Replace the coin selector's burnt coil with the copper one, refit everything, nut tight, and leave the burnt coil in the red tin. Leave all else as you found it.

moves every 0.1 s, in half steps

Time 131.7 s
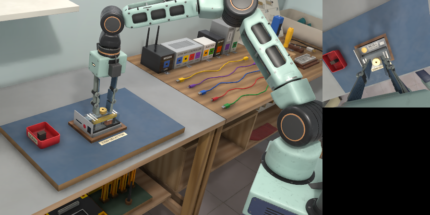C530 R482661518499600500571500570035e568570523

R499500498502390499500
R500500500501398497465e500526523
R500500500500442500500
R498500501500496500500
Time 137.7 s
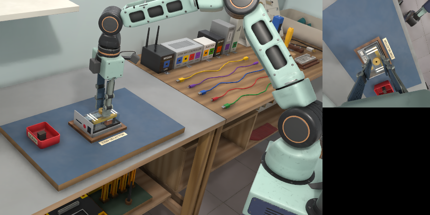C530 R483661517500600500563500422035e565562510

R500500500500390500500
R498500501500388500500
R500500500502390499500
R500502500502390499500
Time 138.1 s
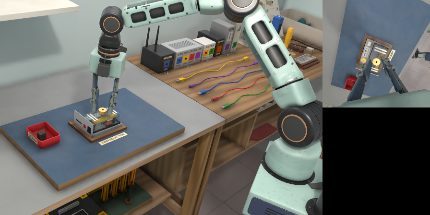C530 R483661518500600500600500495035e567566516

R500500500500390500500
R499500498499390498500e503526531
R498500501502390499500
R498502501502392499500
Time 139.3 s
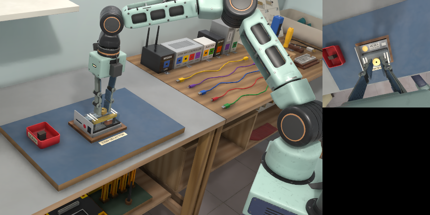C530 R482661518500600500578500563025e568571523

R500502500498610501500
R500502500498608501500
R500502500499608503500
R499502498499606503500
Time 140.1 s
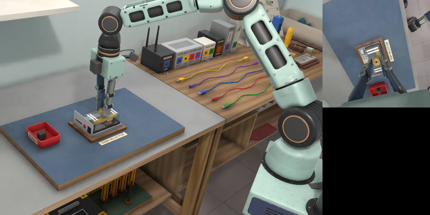C530 R483661517501600499558499418025e565563512

R500502500501608502500
R499502498501608502500
R499502498501608502500
R500502500501608502500e495490476
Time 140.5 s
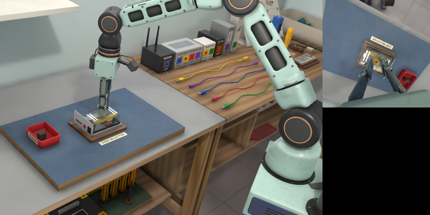C530 R483661517500600499480499402025e564560505

R498502501501608502500
R498502501501608502500
R498502501501608502500
R499502498501610502500
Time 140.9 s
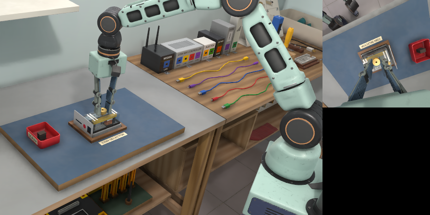C530 R483662517500600500414500448025e562559500

R498502501501608502500
R498502501500606500500e492498479
R498502501500608500500
R500502500501610502500
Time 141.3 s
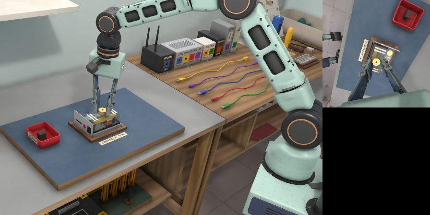C530 R482662517500600500404500527025e560558494

R500502500501610502500
R500504500501608502500
R498504501501608502500
R498504501501606502500
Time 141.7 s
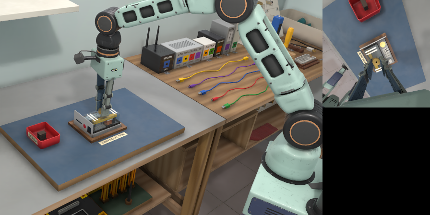C530 R482662517501600500454500589025e558558488

R501504502501608502500e495500481
R500504500501602502500
R500504500501564502500
hold
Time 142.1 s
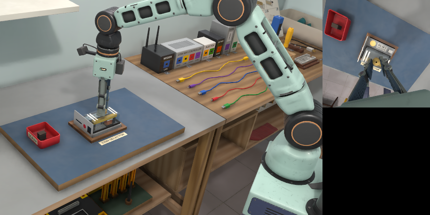C530 R482662517500600499510501600025e556558485

hold
hold
R500504500501506502511
R500504500501502502500
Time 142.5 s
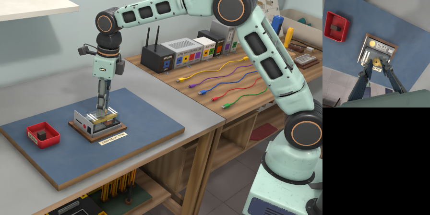C530 R482662517500600499514501599032e556558484

R500500500502460499500
R500496500502416499500
R499498498500396500500
R501500497500390500500
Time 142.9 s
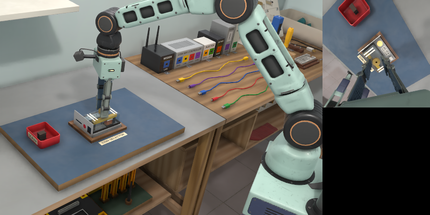C530 R482662517500600500454500589036e557558487

R502500499502390499500
R500498500501390497500
R500500500499392498500e510502533
R502502499499390498500
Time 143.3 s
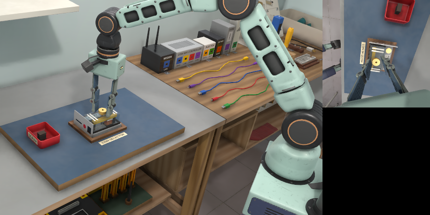C530 R482662517500600500403500526036e560558493

R503500501500392500500
R500500500500390500500
R501500502500392500500
R502500499499392498500
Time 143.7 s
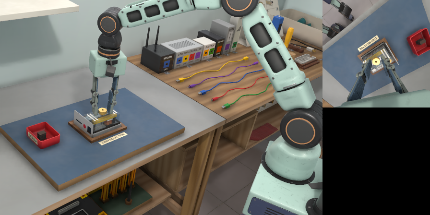C530 R483662517499600500416500446036e562558498

R502500499501392497500
R501502502502392499500e509510531
R501500502500390500500
R501500502500390500500
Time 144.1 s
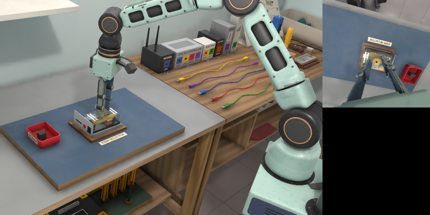C530 R483662517499600500482500402036e564560504

R500500500500390500500
R500502500501390497500
R498500501502392499500
R497500499500392500500
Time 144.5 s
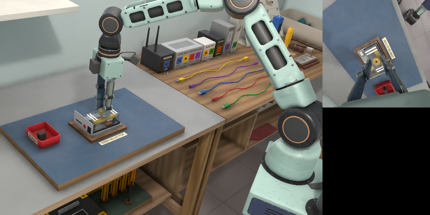C530 R483662517499600500560501420036e565562510

R501500502499392498500e506518534
R499500503502390499500
R498500501502390499500
R499500498500390500500
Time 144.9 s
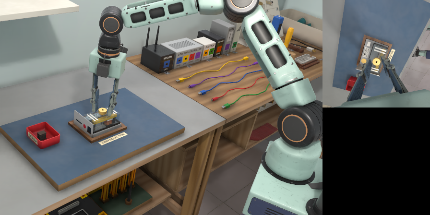C530 R483662518500600500598500481036e567566516

R500502500500392500500e505522530
R500500500502392499500
R499500498502392499500
R499500498500392500500
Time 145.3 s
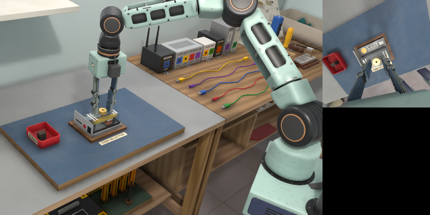C530 R482662517500600500575500567036e568570522

R500500500500390500500e502528529
R500500500502400499464
R499500498500444500500
R500500500500496500500
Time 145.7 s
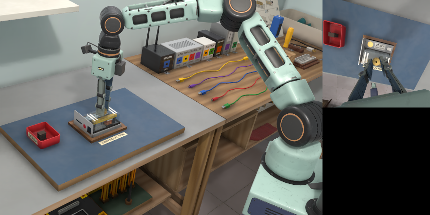C530 R483662518500600500529500596025e568574526

R500502500500548500500
R500502500500586500500
R500502500498604501500
R500502500498606501500e497482480
